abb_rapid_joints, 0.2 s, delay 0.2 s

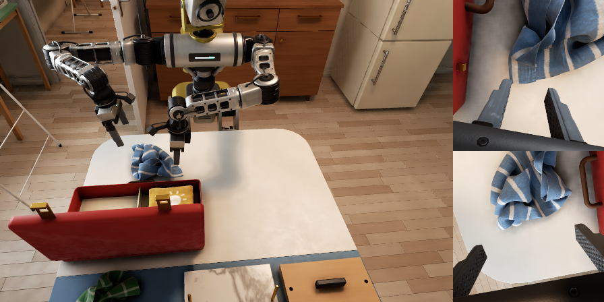R joints 102 83 -93 125 104 -89 -48, 330 -301 162, 0 19 -98, 100 0 0, 110. L joints 91 -4 -98 83 92 -77 -4, 382 -120 79, 0 -10 -100, -100 0 0, 42. Torso joints 348. Base. Camera 1170 -54 841, -72 10 -68, 11 99 3
T_ROB_R: MoveAbsJ [102.0,83.5,-93.1,125.1,104.0,-89.0,-47.6], vmax, fine, tool0;
T_ROB_R: g_MoveTo 109.6;
T_ROB_L: MoveAbsJ [91.1,-3.6,-97.9,83.4,92.3,-76.6,-3.5], vmax, fine, tool0;
T_ROB_L: g_MoveTo 42.2;
Set_torso [348.3];
Set_base [0.0,0.0,0.0];

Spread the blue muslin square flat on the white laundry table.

T_ROB_R: MoveAbsJ [102.3,83.5,-92.8,124.9,104.4,-89.5,-47.6], vmax, fine, tool0;
T_ROB_L: MoveAbsJ [92.3,-5.5,-98.6,81.3,94.1,-76.0,-3.9], vmax, fine, tool0;
Set_torso [345.1];
Set_base [-0.1,0.0,0.0];
